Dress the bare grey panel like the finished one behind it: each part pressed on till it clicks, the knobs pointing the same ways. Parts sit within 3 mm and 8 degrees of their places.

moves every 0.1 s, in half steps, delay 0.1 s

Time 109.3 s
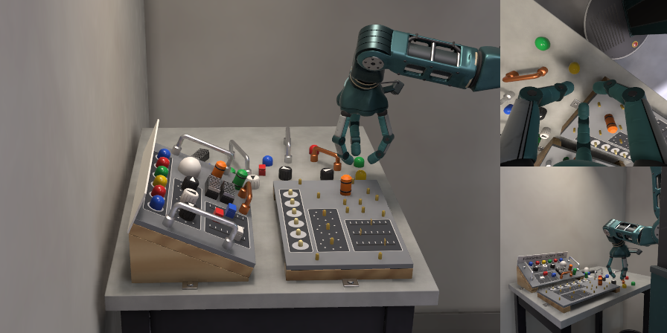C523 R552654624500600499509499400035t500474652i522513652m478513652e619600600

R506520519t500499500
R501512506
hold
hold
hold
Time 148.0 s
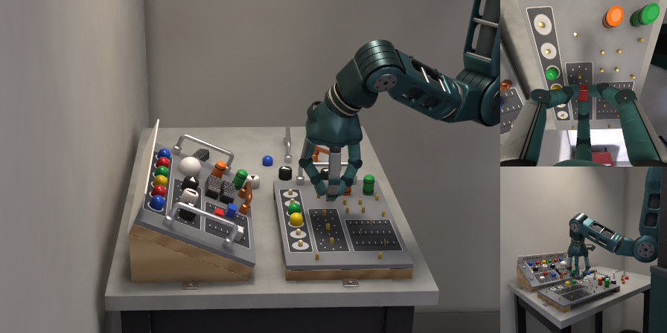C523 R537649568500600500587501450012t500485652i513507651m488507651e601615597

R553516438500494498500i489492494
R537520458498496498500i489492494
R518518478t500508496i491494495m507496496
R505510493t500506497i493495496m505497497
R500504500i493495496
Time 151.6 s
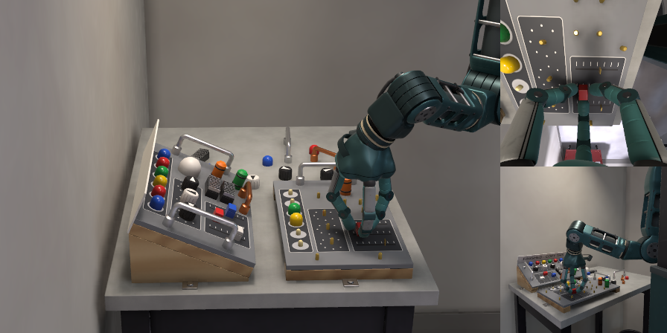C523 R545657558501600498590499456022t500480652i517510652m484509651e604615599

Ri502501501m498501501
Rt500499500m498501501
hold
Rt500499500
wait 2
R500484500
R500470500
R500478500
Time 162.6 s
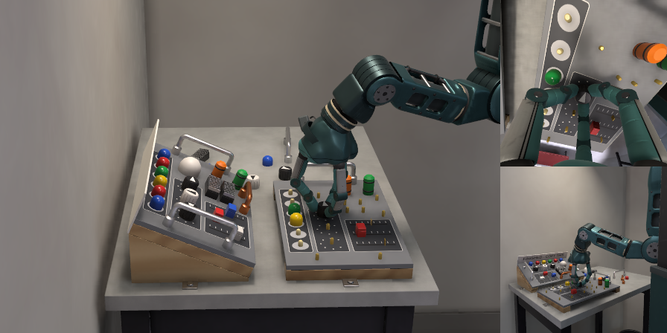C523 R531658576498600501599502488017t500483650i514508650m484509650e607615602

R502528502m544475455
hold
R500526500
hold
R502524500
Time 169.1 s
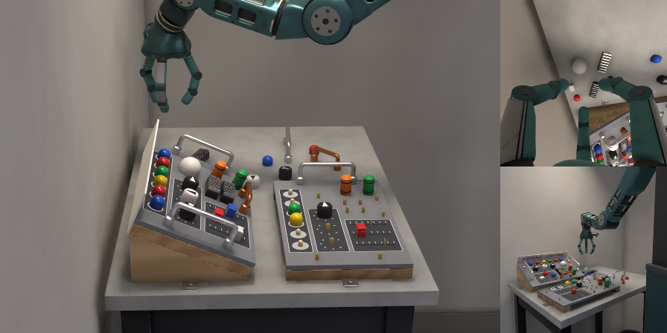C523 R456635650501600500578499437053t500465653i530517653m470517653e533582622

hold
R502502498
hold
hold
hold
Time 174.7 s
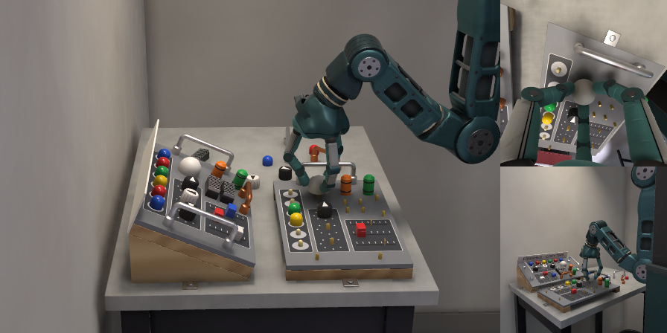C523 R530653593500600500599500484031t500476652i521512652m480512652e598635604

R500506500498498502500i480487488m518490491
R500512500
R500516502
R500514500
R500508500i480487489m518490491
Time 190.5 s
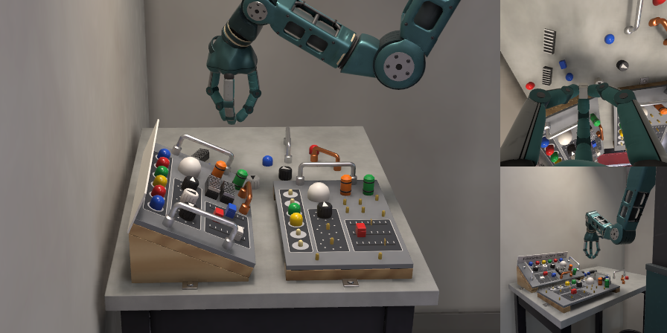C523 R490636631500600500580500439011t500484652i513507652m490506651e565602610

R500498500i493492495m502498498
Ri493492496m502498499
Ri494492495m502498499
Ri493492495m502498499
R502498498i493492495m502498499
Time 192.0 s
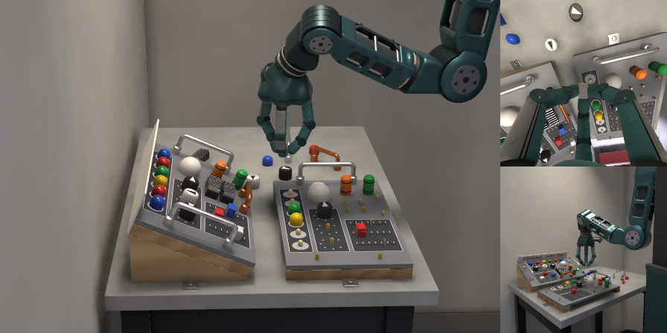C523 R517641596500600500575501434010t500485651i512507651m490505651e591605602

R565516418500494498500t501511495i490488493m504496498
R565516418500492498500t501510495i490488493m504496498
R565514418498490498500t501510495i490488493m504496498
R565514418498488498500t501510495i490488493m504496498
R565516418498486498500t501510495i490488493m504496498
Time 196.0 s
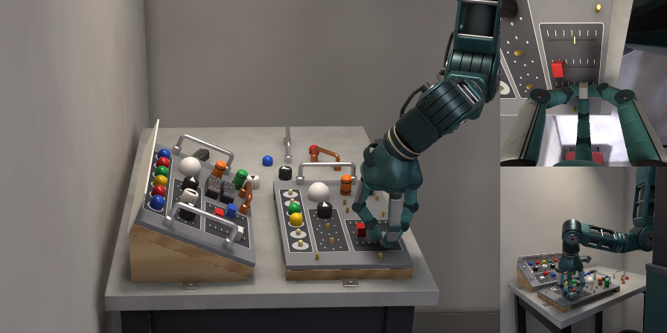C523 R554657548500600501588500453012t500484652i513507651m489506651e596606600

Rt500499500m499501500
Rt500499500i501501500m498501500
Rt500498500i502501500m497502500
Rt500496500i504502500m496502500
hold
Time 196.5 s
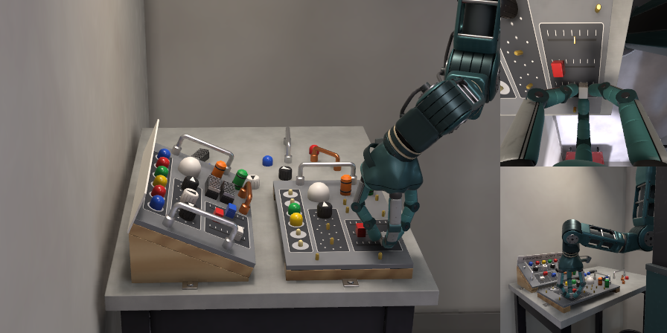C523 R554657548500600501588500453018t500481652i516509652m486508651e596606600

Rm496502501
Rm496502501
Ri501501501
hold
hold
R500484500
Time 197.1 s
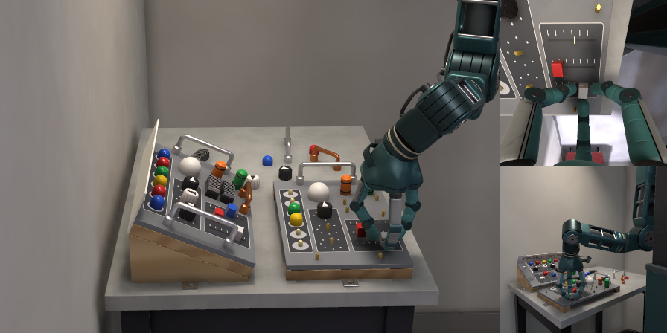C523 R554657548500600501588500453026t500479652i519511652m482510652e596606600

R500470500t500499501
R500478500
hold
hold
R500498500t500504500i497498500m502499501
R500498502t500506500i495497500m504498501
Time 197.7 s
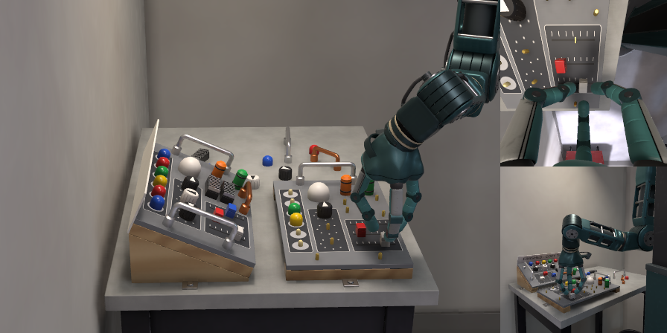C523 R554653548500600501588500453026t500478653i519511653m482511652e596606599

R498498502t500506500m504497500
R499500504t500506500i495497500m506497500
Rt500506500i495497500m506497500
R500502502t500506500i495497500m505497500
R500502502498500500500t500506499i495497499m506497499
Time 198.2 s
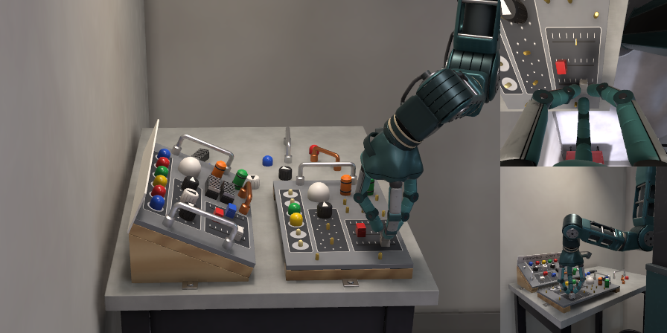C523 R554653549500600501588500453009t500488653i511507653m489507653e596606600

R500502502t500506499i495497499m506497499
R498506502t500505500i495497500m505497500
R500512502t500502500i497498500m503499500
R500520502t500505498i494497497m506496497
R500530502t500521487i475486481m526485480
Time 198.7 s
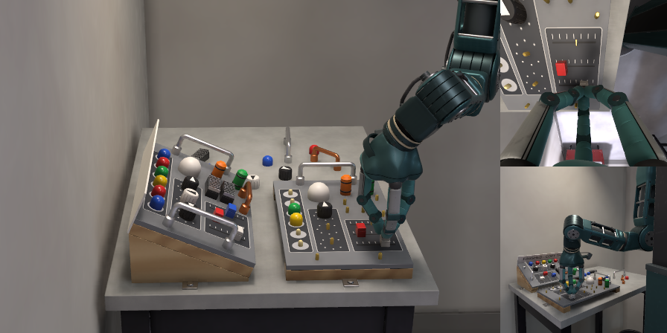C523 R554654549500600499588500453000t500492653i507504653m493504654e596605601

R500532502t500535473i460477459m540477458
Rt500541462i455474442m545474441
Rt500540464i456475444m545474443
hold
hold
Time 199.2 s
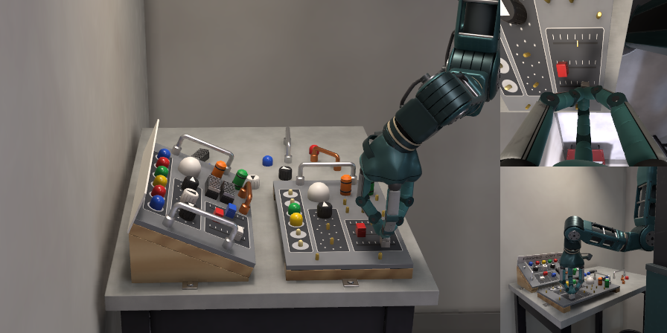C523 R553655549499600499588501453000t500495651i505503651m495503652e596606601

R504530499
R504532499
hold
hold
R504510499t500535470i460477452m541476452
R501490504t500514487i479488479m522487479
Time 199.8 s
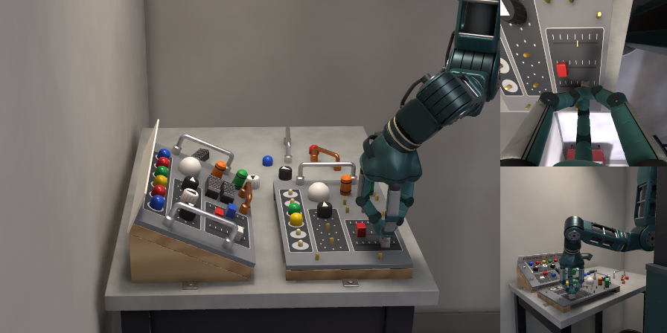C523 R553655549499600499588501453000t500495651i505503651m495503651e596606601

R487480519t500486499i508505498m492505498
R471476540t500476501i520512501m479512501
R456480564
R442486579500502500500i514508503
R435490582
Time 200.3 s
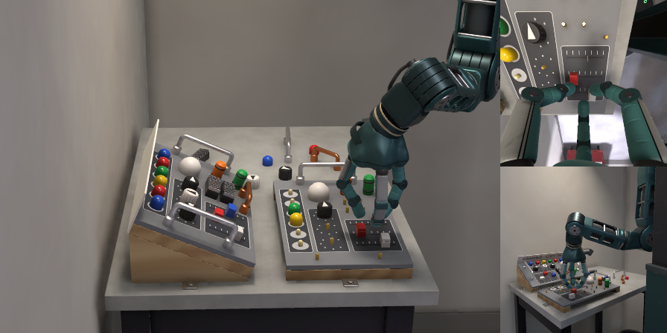C523 R546650559500600500588499453037t500472652i522513652m477513652e598606605

R434490580500502502500
R434490580500502502500
R437490582
R435488582502498502500
R435490584502496502500
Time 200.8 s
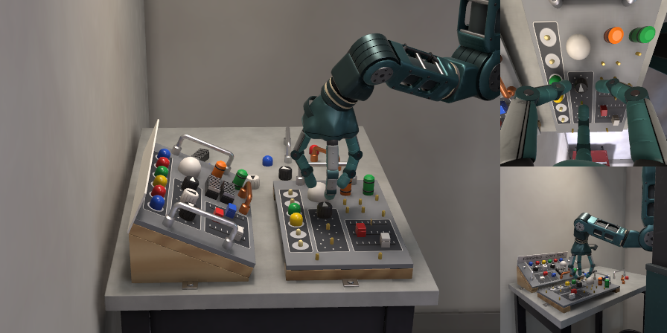C523 R529647582501600499588499452043t500470652i525515652m474515653e599606605

R435492582500494502500
R433494583500492502500
R434508580502490502500
R438522578502488502500
R440534577500486500500
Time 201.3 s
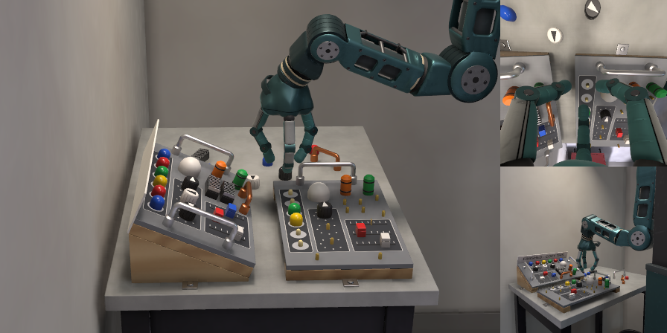C523 R511647605500600500591499459043t500470652i525515652m474515653e590605604

R445542572500486502500
R458542555500490502500
R472538534500492502500
R487524515
R496512503
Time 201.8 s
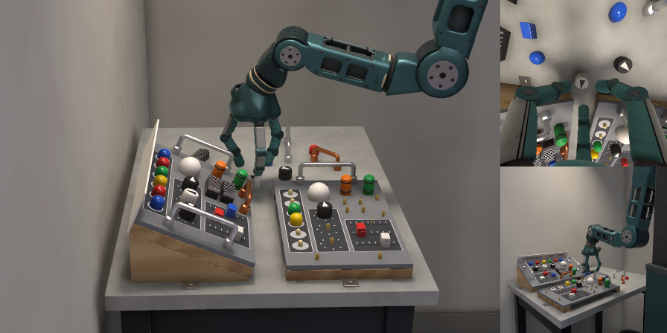C523 R500658620500600499595499468043t500470652i525515652m474515653e582604606

hold
hold
hold
R500514500502498500500t500502500i498499500m503498500
R500528500t500504500i496498500m505497500
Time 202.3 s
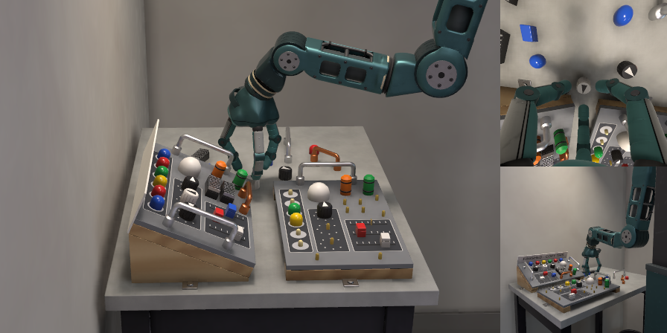C523 R500658620500600500595500468043t500470652i525515652m474515653e582604606

R500530500t500504500i496498500
R500522500t500504500i496497500m505497500
R500512500t500504500i496497500m505497500
Rt500504500i496497500m505497500
Rt500504500i496497500m505497500
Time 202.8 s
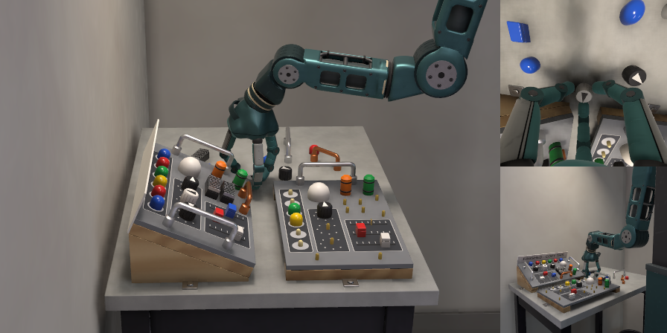C523 R500664620500600500595500469028t500477652i520511653m481511653e582604606

Rt500504501i496497500m505497500
Rt500504501i495497500m505497500
Rt500502499i496497498m505497498
Rt500508495i488493493m512493492
Rt500514492i481489488m519489487
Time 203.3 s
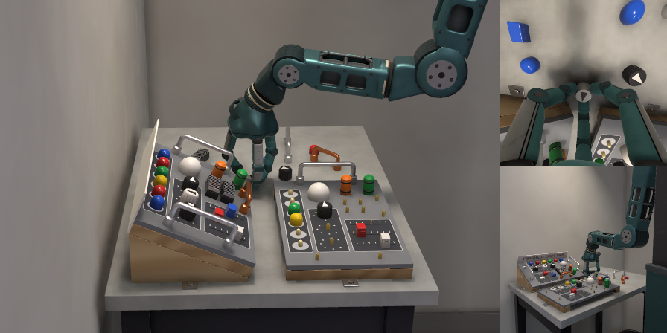C523 R500664620500600500595500469021t500480653i517510653m485509653e582604606

Rt500516492i480488487m520488487
Rt500515493
hold
Ri481489488
hold
R500496498
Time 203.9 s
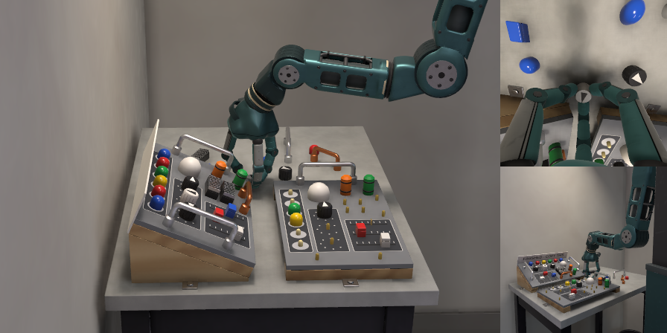C523 R500664620500600500595500469019t500481652i516509652m486508652e582604606

R503472495500502500500
R509448486500506500500
R526444456500516500500
R542454426500524500500
R551468408500528500500
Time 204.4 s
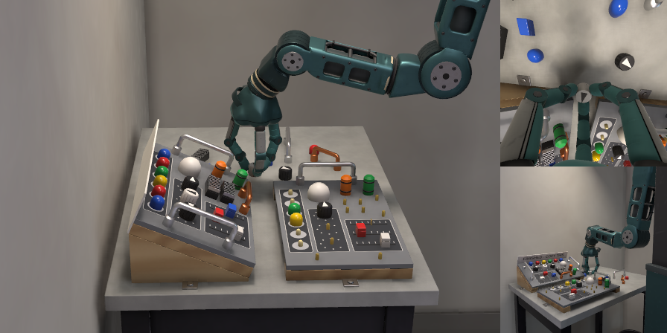C523 R504654613500600500592500461019t500481652i516509652m486508652e587605604

R554480404500530498500
R554484404500528498500
R554486404498526498500
R554486404498526498500
R554490404500524498500
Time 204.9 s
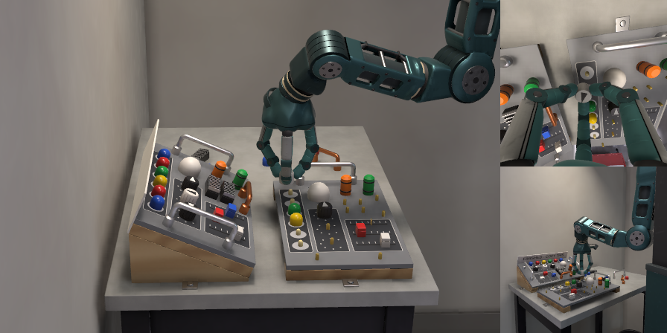C523 R518649587499600500579501439019t500481652i516509652m486508652e592605601

R554496402500522498500
R553504406500520498500
R541518429500514498500
R526530454498508498500
R512526477
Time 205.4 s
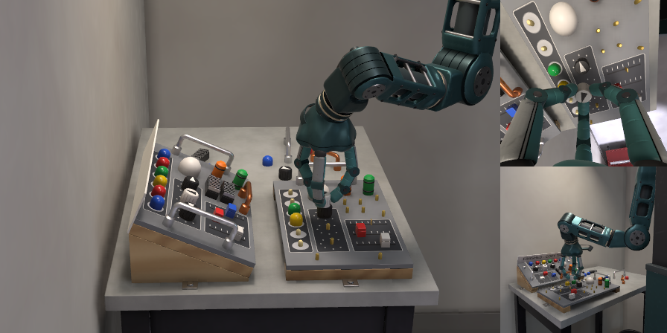C523 R531650564499600501567501426019t500481652i516509652m486508652e590605596

R503514493
R500504500500500498500
hold
hold
hold
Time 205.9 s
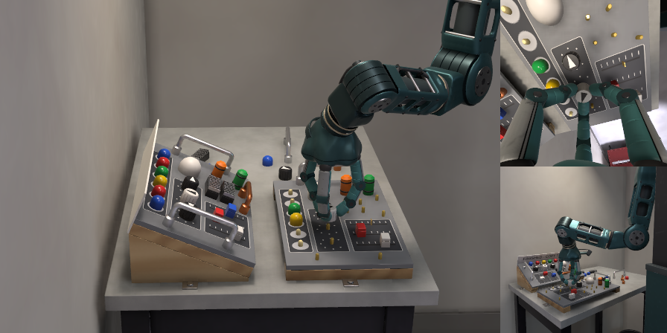C523 R532653563500600500566500425019t500481652i516509652m486508652e589605596

R500504500500496498500
R500508498498490498500
R500508498
R500506500
R500506500
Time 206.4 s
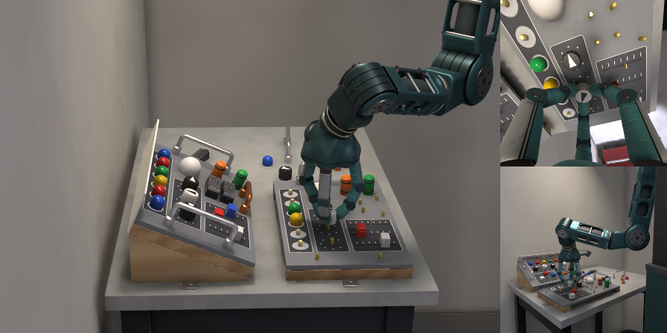C523 R532654562501600499569499428019t500481652i516509652m486508652e590605596

R500508500
R500510500
R500512502
R500510500
hold
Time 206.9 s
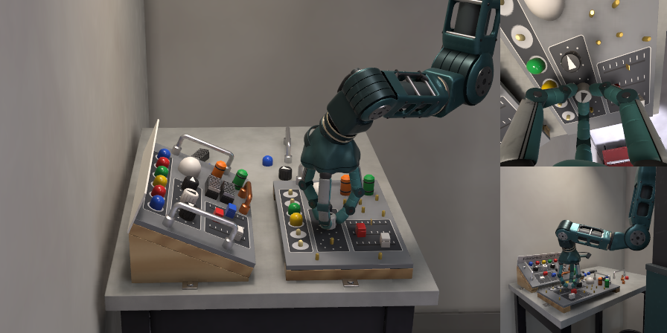C523 R532657562501600499569499428019t500481652i516509652m486508652e590605597

hold
hold
Rt500508497i490494495m510494495
Rt500501500i499500500m501500500
Rt500499500i501500500m499500500
Rt500499500i501501500m499501500
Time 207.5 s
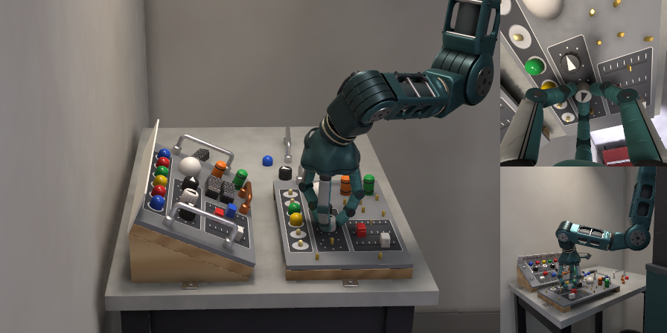C523 R532657562501600499569499428022t500480652i517510653m484509653e590605597

Rt500498499i501501499m499501499
Rt500497499i502501499m498501499
Rt500495500i504502500m495503500
Rt500497501
hold
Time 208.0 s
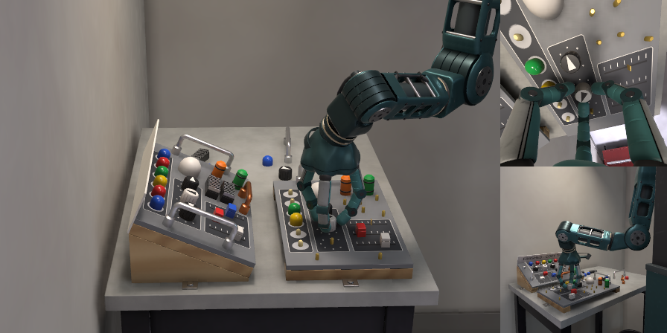C523 R532657562501600499569499428032t500475652i521512652m480512652e590605597

Rm498501500
R500500502
R500498502
R500498502500480500500
R500498500500446500500
R500500500500422500500
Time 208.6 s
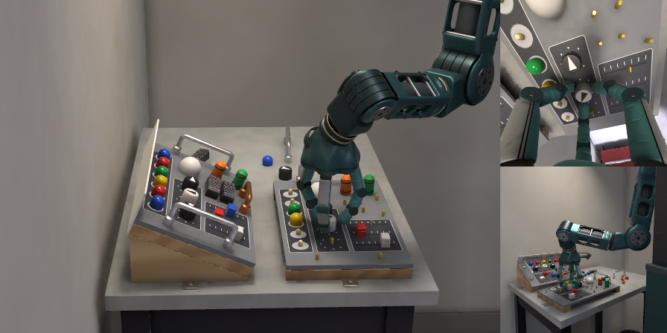C523 R532657562501600499573499432034t500474652i522512652m478513652e591605597

R500500502498414500500
R500500502498412500500
R500500502498414500500
R500500500498434502500
R498500500498468502500
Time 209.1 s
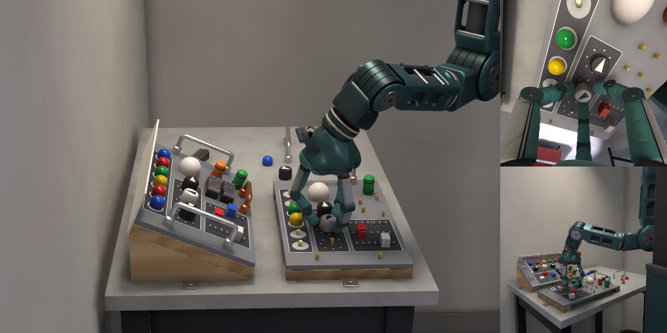C523 R532657563502600499600498510034t500474652i522512652m478513652e600606606

hold
hold
hold
Rt500505500i496498500m504498500
R502502500502500502500
Rt500505500i496498500m504498500
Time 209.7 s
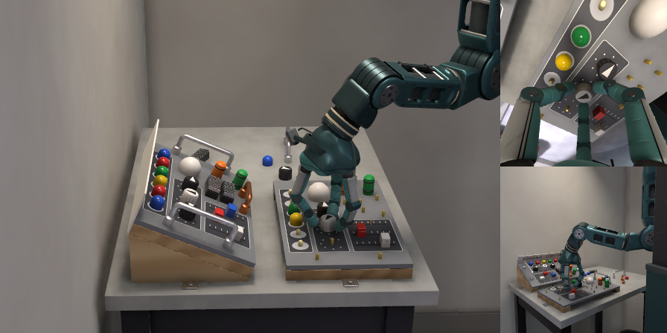C523 R532657563501600499598499518030t500477652i520512652m480512652e600606606

Rt500505500i496498500m504498500
Rt500505500i496498500m504498500
R500500500500508500500t500500499i500500499m504497500
R500500500500538500500t500504498i495497498m504498498
R500500500500572500500t500510495i488493493m512493493
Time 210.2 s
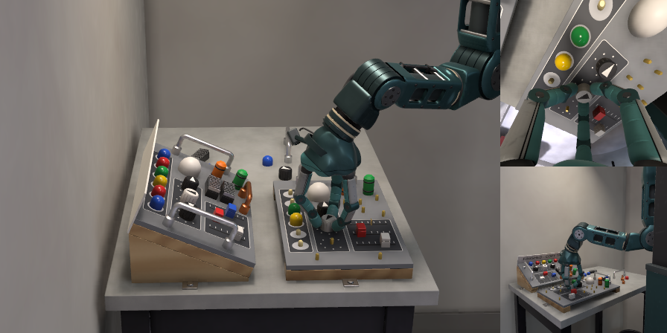C523 R532657563500600500599500515022t500481653i518510653m483510653e600606606

R500500500500588500500t500516493i482489490m517490489
R500500500500590500500t500517492i480488488m519489488
R500500500502590500500
R500500500502584500500i481489489
R500498500500552500500
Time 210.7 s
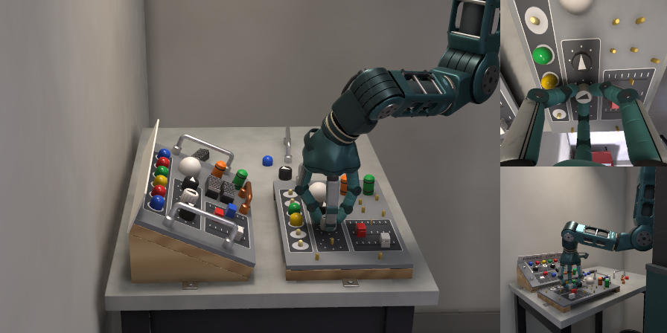C523 R532657563500600500577500436019t500482652i516509652m485509652e591605597

R500498500500520500500
R500500500t500514493i484490491m516491491
Rt500512495i487492493m513492493
R500502500500498500500t500515493i483490491m517490491
R500504500500494500500t500524486i472483480m528484480
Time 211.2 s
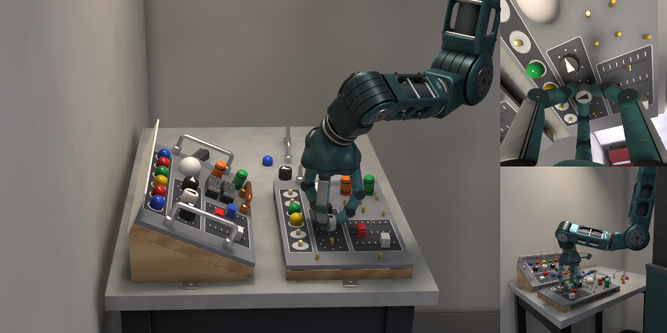C523 R532657563500600500566500425019t500482652i516509652m485509652e590605596

R502510500500492500500t500531480i465479471m535480471
R502520500t500532478i463478467m537478467
R502528500t500535475i460476462m540476461
R502528500t500538471i457475456m543475455
Rt500539470i456474454m544474453
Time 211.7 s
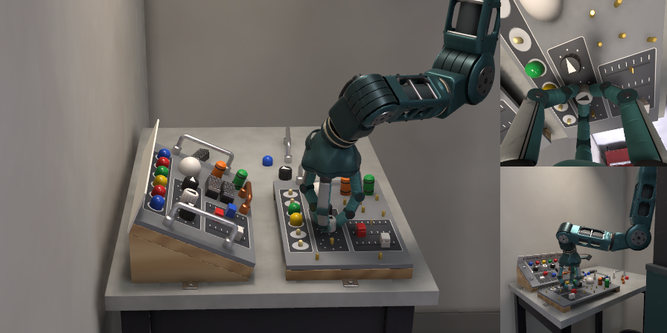C523 R532658563498600500568501427017t500483651i515509650m485509651e590605597

R502526498501498496500
hold
R502522498
R502510498
R500498498
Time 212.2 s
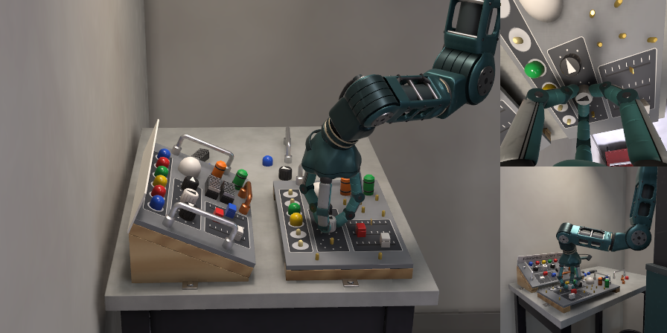C523 R532658563499600500568501427017t500484651i515509650m485509651e590605597

R500496498
hold
Rt500536474i458476459m542476459
Rt500539470i455474453m544475453
Rt500531480i463478468m537479468
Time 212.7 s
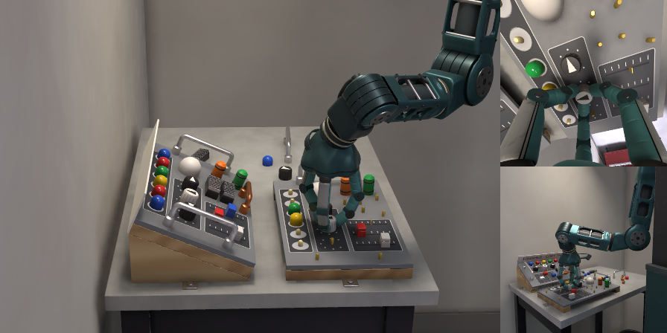C523 R532658563500600500569500427017t500483651i515509651m485509651e590605597

R502496498t500512494i485491492m515491492
R500492500t500499500i500500501m500500501
R494476509500506500500t500499500i501500500m499500500
R484458520500514500500t500499499i501500499m499500499
R467460539500524500500t500498499i500500498m500500498
